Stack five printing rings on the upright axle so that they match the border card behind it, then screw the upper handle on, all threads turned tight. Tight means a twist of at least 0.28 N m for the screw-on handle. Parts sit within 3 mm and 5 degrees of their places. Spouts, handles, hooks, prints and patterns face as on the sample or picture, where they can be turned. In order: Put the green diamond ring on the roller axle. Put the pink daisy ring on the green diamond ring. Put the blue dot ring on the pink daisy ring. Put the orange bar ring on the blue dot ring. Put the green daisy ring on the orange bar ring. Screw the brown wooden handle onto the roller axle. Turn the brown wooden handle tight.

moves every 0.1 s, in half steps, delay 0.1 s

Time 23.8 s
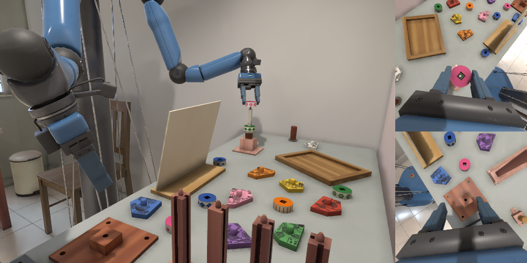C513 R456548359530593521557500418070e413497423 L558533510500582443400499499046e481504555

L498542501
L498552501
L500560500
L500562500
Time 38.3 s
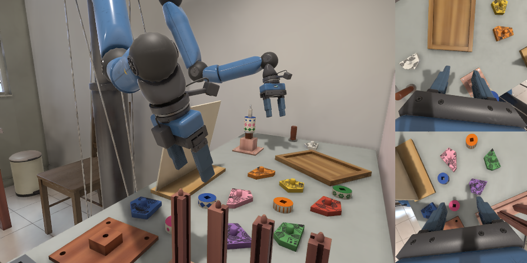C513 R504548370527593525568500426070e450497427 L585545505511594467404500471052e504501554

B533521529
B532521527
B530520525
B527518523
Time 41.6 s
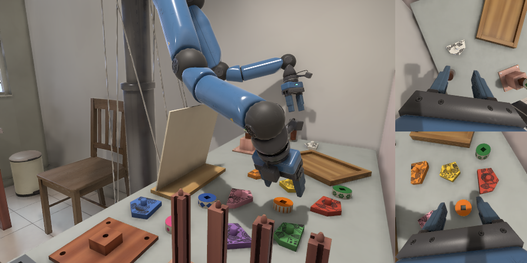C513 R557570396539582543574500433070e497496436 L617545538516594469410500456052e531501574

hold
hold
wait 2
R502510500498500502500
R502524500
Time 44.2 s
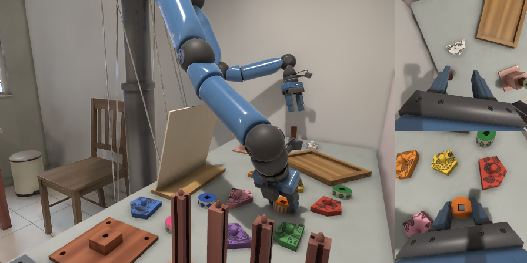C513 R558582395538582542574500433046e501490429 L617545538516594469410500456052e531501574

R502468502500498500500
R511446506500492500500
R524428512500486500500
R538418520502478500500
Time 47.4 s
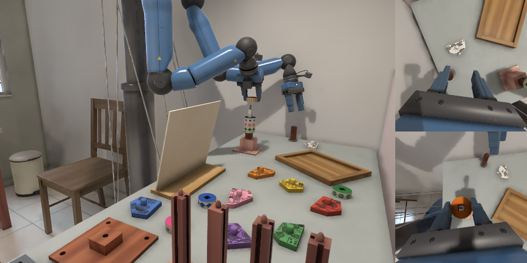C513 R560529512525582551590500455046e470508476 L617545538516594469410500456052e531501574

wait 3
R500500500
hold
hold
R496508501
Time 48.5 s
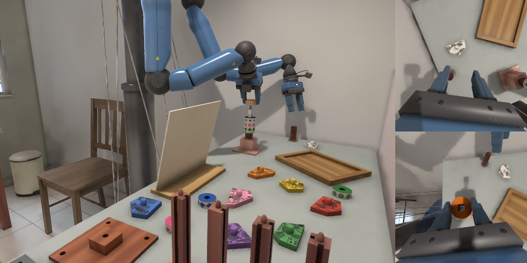C513 R559532513525582552590500456046e468508476 L617545538516594469410500456052e531501574

R500526500
R502534500
R500542500
R498538500
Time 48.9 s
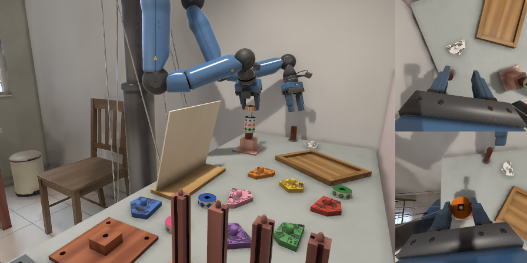C513 R559539513525582552590500456046e466508476 L617545538516594469410500456052e531501574

R498526500
R500512500
R500504500
hold
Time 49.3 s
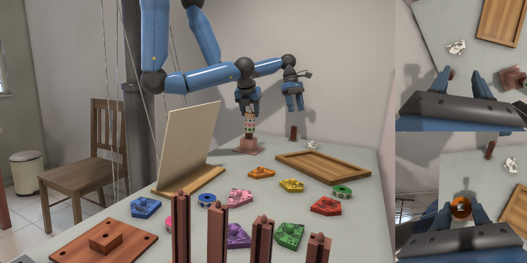C513 R559545513525582552590500456046e465508475 L617545538516594469410500456052e531501574

hold
R500502500500500500523 L500504502502504502500
R500502498 L501510506505508503500
R497492492 L502518510509514505500
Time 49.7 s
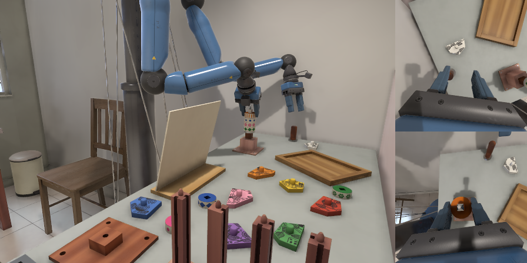C513 R559545513525582552590500456046e465508475 L617546538514594470409500458052e531501574

R493476483500502500500 L504524515513520506500
R496452464500508500500 L503530518517526505500
R502436447500514500500 L503532520519528505500
R510434436500520500500 L503532520519528505500
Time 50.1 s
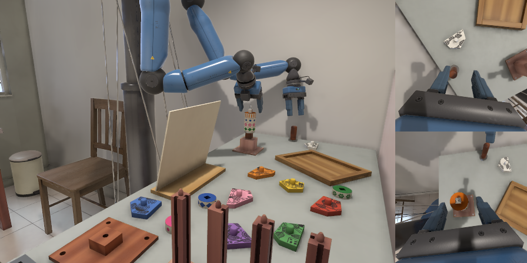C513 R558537507528582551588500452069e464508476 L618552542506597478404500473052e536499573

R521438426500524500500 L505530519521528503500
R537454417498524500500 L505530519518526501500
R551472413498520502500 L505526517516524501500
R559484410500518502500 L504520514512516500500
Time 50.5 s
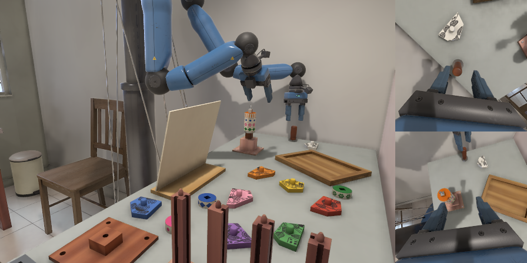C513 R564526490536582545579500438069e469508477 L619559546500600492400500494052e541496570

R563494409500516500500 L503512508508510499500
R563500411500514498500
R563502413498514500500
R563504413498514500500
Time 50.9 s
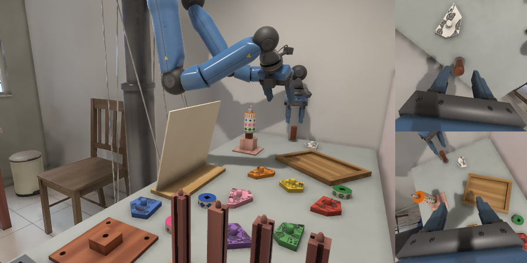C513 R578525470541581541571501430069e483508473 L620561547500600497400500501052e542495570

R565506415500514500500
R565510415500514498500
R563514413498514498500
R561520413498516500500 L500500500
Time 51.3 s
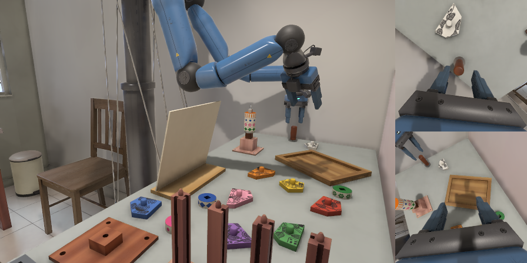C513 R592527451545581537563500423069e497505465 L619561547500600497400500500052e542496570

R559528414498520500500
R553540415498524500500
R543550416500526498500
R532566424500530498500
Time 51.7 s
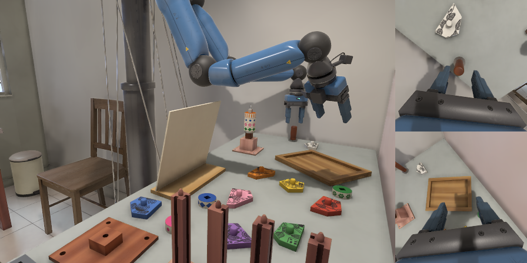C513 R604534431549582530551501414069e507500456 L619561547500600497400500500052e542496570

R522580432498534500500
R506590446498536500500
R493596457498538498500
R486596466498536500500
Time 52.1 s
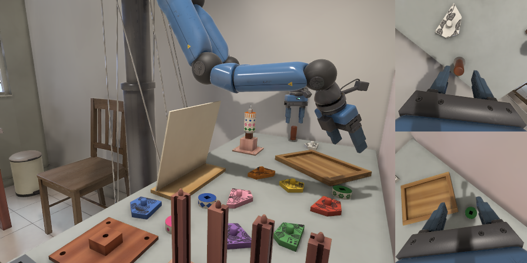C513 R608552417555582516527501404069e510497452 L619561547500600497400500500052e542496570

R483588472498532500500
R487566480500524500500
R492542489500516500500
R497518494
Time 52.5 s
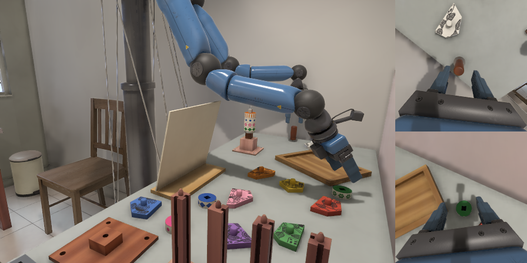C513 R605569411557582505507501400069e508498452 L619561547500600497400500500052e542496570

R498506500498502500500
R498500502
hold
hold
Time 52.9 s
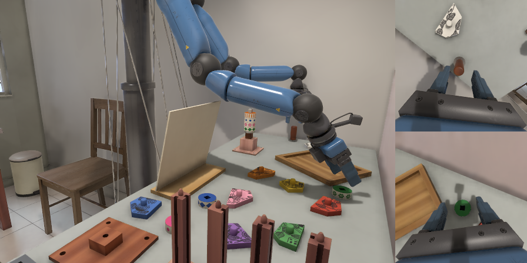C513 R605570411557582503505500400069e508498453 L619561547500600497400500500052e542496570

hold
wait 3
R500510500
R500522500
R502534500
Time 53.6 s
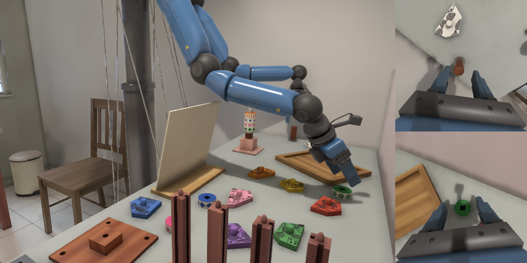C513 R605571411557582503505500400069e509498452 L619561547500600497400500500052e542495570

R502542500500500498492
R500538500
R498526500
R500512500
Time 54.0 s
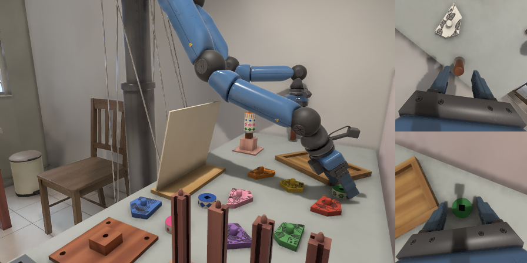C513 R605580411558582503505500400069e512496450 L619561547500600497400500500052e542496570

hold
hold
R500498500500500500460
R500500500500500500460
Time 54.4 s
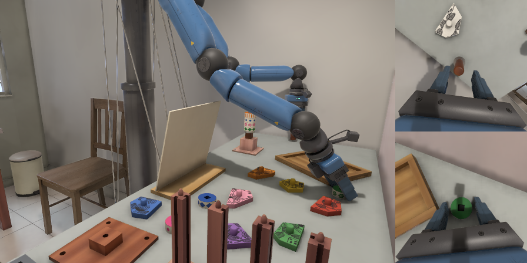C513 R605581411558581503505500400061e513495449 L619561547500600497400500500052e542496570

R500500500500500500460
R500500500500500500490
R500500500500500500490
R500500500500500500490
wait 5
R498488500
R502472500
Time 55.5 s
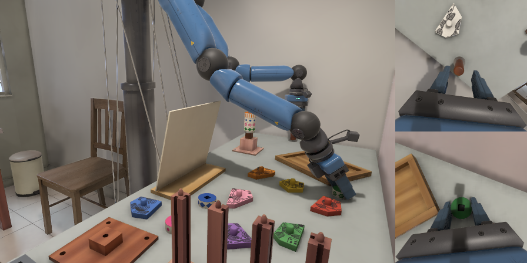C513 R605581411558582503504500400046e513495449 L619561547500600497400500500052e542496570

R515458506500494500500
R528450512500488500500
R541454518500482500500
R547464527500476500500
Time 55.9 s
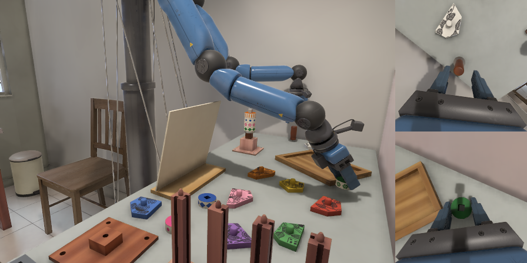C513 R608573413558582505509500400046e513496451 L619561547500600497400500500052e542496570

R535462543500472500500
R515450558500468500500
R495442570500464500500
R484436575502464500500
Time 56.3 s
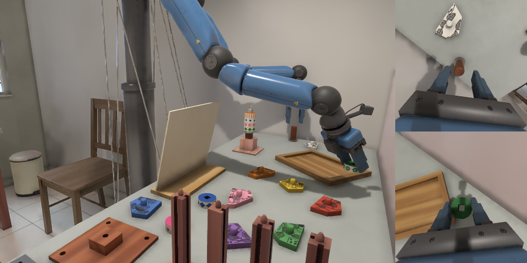C513 R616564422555582517529500404046e517493451 L620561547500600497400500500052e542496570

R474436579502464500500
R470436580500464500500
R468436580500466500500
R466438580502466500500
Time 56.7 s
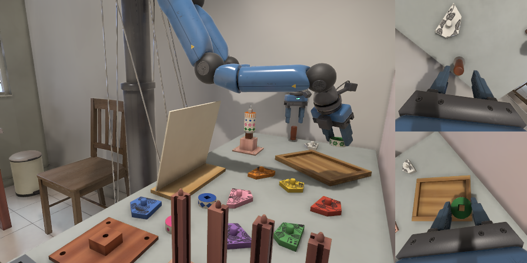C513 R611550439549582531554499416046e511498457 L619561547500600497400500500052e542495570

R460442581502468500500
R456446582502468502500
R454448582502470502500
R452452582500472500500
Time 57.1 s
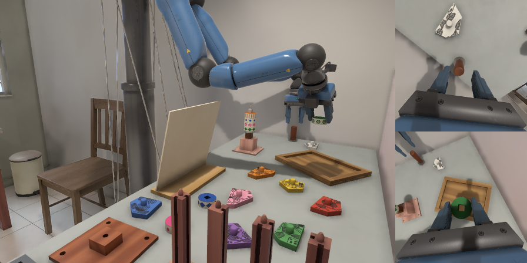C513 R602537456540582542573500432046e506501462 L619561547500600497400500500052e542495570

R446460583500474500500
R444468584502474500500
R440476584502478500500
R439482585502480502500
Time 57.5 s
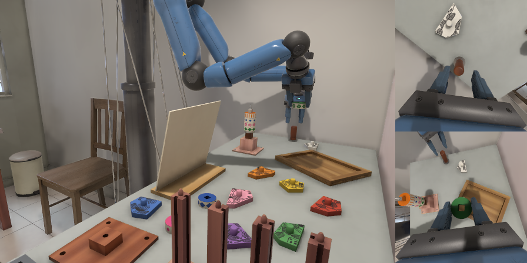C513 R591528475531582549585499448046e500504468 L619561547500600497400500500052e542495570

R436490583500484502500
R434498579500486500500
R431504578502488500500
R431508576502492502500
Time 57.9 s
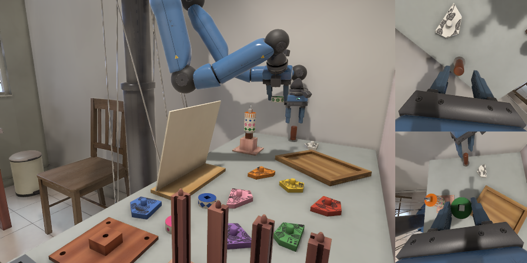C513 R577525493524582552591499459046e490507474 L619561547500600497400500500052e542495570

R435510573502492500500
R441510564502492500500
R457506547
R474504528500498500500
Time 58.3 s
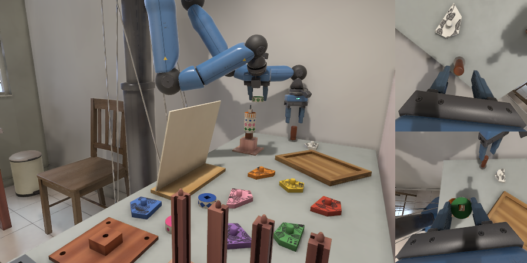C513 R563527509521582554594499465046e476508476 L619561547500600497400500500052e542495570

R490502512500498500500
R496500503
hold
hold
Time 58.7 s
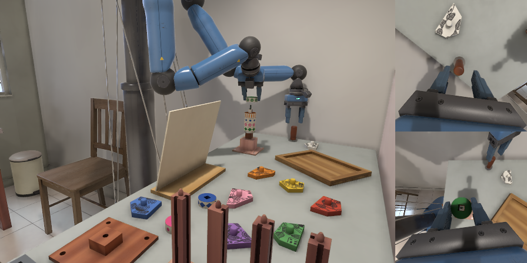C513 R559528512520582554594499466046e473508476 L619561547500600497400500500052e542495570

hold
hold
hold
R498508502
R497516505500498502500
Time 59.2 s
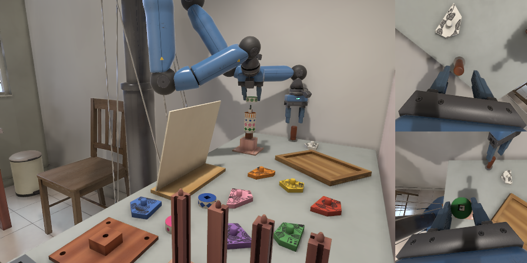C513 R559528512520582554594499466046e473508476 L619561547500600497400500500052e542496570

R496522503
R498524500
R498524500
R498522500
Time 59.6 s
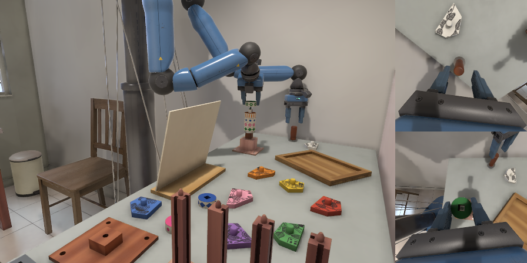C513 R559533513519582554594501467046e472508476 L619561547500600497400500500052e542496570

R500522500
R500522500
R500520500
R500516500
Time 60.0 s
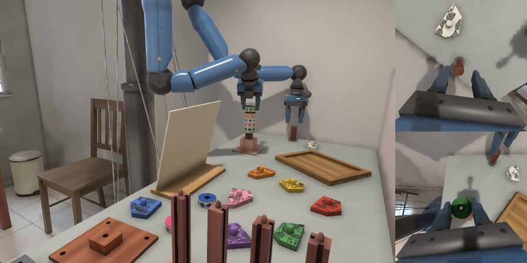C513 R559538513519582554594500467046e470508476 L619561547500600497400500500052e542496570

R500508500
hold
hold
R500502500498500500523 L505508503502504502500
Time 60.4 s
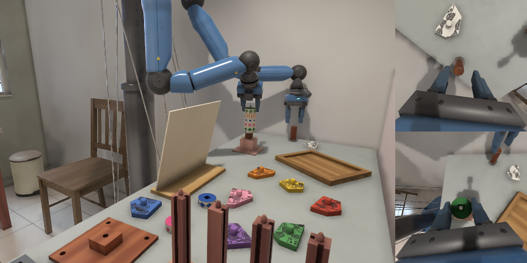C513 R559540513519582555594500467046e470508476 L619561547500600497400500500052e542495570

R498500498 L507518505504506501500
R497492492 L507532505504506499500
R491482483 L505544503504504499500
R476474465496504501500 L502552502502502500500
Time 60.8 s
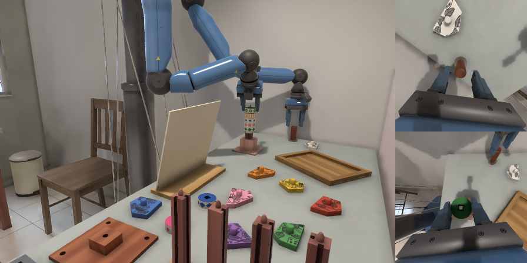C513 R558538512519582554594500467053e469508476 L621567548500600500400500504052e544494569

R455474448492508503500 L500554500500500500490
R438484439489512506500 L498542500
R427494433485514506500 L498528500500500498460
R427498433485514506500 L498514500500500498460
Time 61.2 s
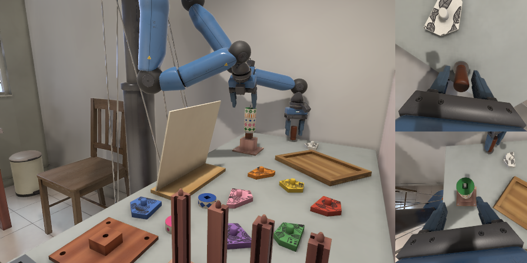C513 R548534500520586547592500460069e461508477 L621577549499600500400499505052e548492568

R434500440487514506500 L500502500500500500460
R451500457489510506500 L500500500500500500461
R469500472493506505500
R486502486
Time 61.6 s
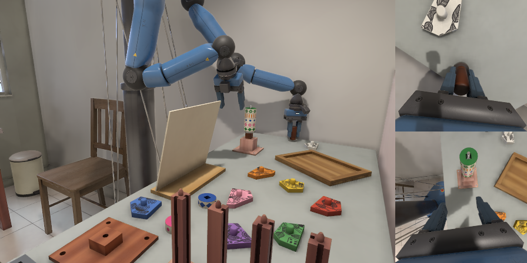C513 R535534489520590538588500452069e449505481 L620578549500600500400500505028e549491568

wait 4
R500498500
hold
hold
hold
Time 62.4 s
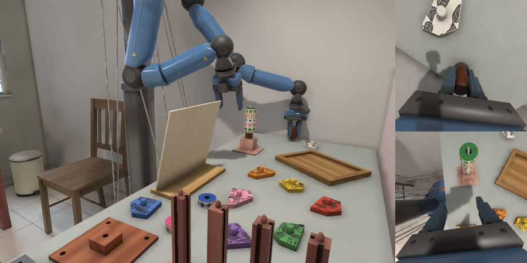C513 R534534488520591537588500452069e448504482 L620578549500600500400500505028e548491568

L500486500
L502470500
L501454492500494500500
L501442482500484500500
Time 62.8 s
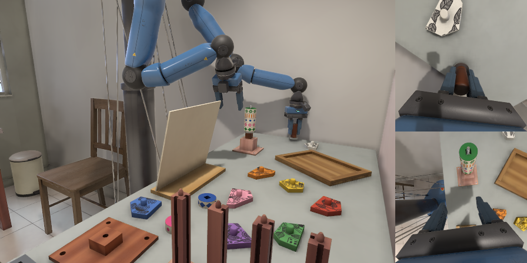C513 R534534488520591537588500452069e448504482 L621574548500600500400500504028e547492568

L503434467500474500500
L504434459500468502500
L505436457500468502500
L506442461500470500500
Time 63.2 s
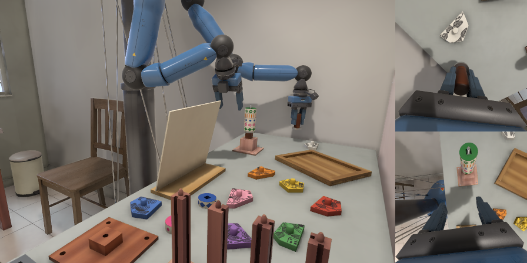C513 R534534488520591537588500452069e448504482 L621560541500600500401500483028e546493566

L504456471500476500500
L501472482500486500500
L499486492500494500500
hold
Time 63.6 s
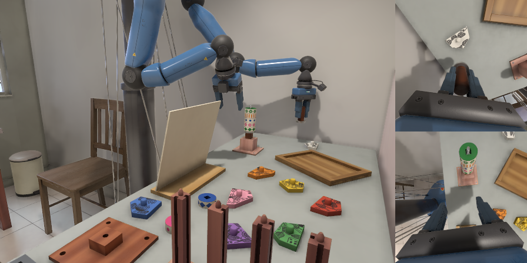C513 R534534488520591537588500452069e448504482 L622552535500600500405500469028e547491563

hold
R500500500
hold
B495498501
B487493503
B477488505
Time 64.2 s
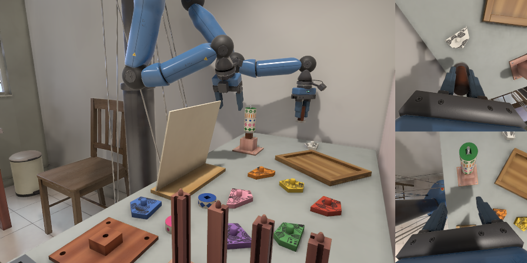C513 R534534488520591537588500452069e447504482 L622552535500600500405500468028e546491563

B468484507
B461481508
B455478510
B452476511
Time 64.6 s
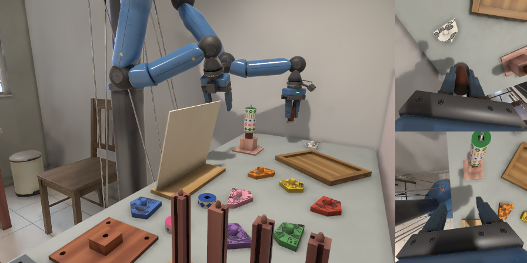C513 R521534485519591537589501454069e434504478 L608552535499600500406500467028e532491561

B450475511
B450474511
L502500500 B451475511
B454477510
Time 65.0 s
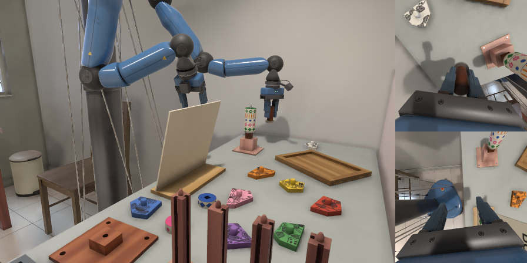C513 R498534481518591538590500457069e412504470 L583552533500600500407500463028e507491557

B458479509
B465482508
B473486506
B481491504
